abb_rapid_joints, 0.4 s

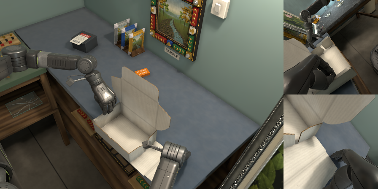R joints 47 40 -47 83 55 -64 2, 556 -249 21, -10 -6 -99, 89 43 -11, 96, tips 15 -12 123, 21 106 124, 4 108 125, -13 107 121, -28 104 102. L joints 71 41 -77 90 100 -61 -45, 474 107 91, 0 0 -100, -6 100 0, 0, tips 14 -47 121, 21 -52 125, 4 -50 124, -13 -47 122, -28 -49 109. Torso joints 306. Base. Camera 131 -576 928, 45 55 -70, 78 -63 0
T_ROB_R: MoveAbsJ [47.2,40.5,-47.1,82.6,55.0,-64.2,2.4], vmax, fine, tool0;
T_ROB_R: g_MoveTo 96.0;
T_ROB_R: Set_thumb [15.3,-12.4,123.0];
T_ROB_R: Set_index [21.3,106.2,123.9];
T_ROB_R: Set_middle [4.2,108.0,125.4];
T_ROB_R: Set_ring [-12.6,106.8,121.3];
T_ROB_R: Set_little [-27.7,104.3,102.2];
T_ROB_L: MoveAbsJ [71.0,40.9,-77.1,90.3,99.7,-61.1,-45.4], vmax, fine, tool0;
T_ROB_L: g_MoveTo 0.0;
T_ROB_L: Set_thumb [14.2,-47.3,121.4];
T_ROB_L: Set_index [21.1,-51.9,125.2];
T_ROB_L: Set_middle [4.2,-49.9,124.1];
T_ROB_L: Set_ring [-12.6,-47.5,121.9];
T_ROB_L: Set_little [-27.6,-49.5,108.7];
Set_torso [305.7];
Set_base [0.0,0.0,0.0];

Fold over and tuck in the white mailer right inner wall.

T_ROB_R: MoveAbsJ [42.5,44.8,-46.1,91.7,51.5,-65.3,11.4], vmax, fine, tool0;
T_ROB_R: Set_thumb [15.4,-11.9,123.3];
T_ROB_R: Set_index [20.6,107.1,123.6];
T_ROB_R: Set_middle [4.3,105.7,125.1];
T_ROB_R: Set_ring [-12.5,106.6,121.1];
T_ROB_R: Set_little [-27.7,104.5,102.1];
T_ROB_L: MoveAbsJ [70.4,40.9,-77.3,90.1,99.5,-60.5,-45.8], vmax, fine, tool0;
T_ROB_L: Set_thumb [20.1,-76.3,103.4];
T_ROB_L: Set_index [19.1,-31.9,115.2];
T_ROB_L: Set_middle [4.4,-40.9,119.1];
T_ROB_L: Set_ring [-12.6,-47.4,121.9];
T_ROB_L: Set_little [-27.5,-49.4,108.7];
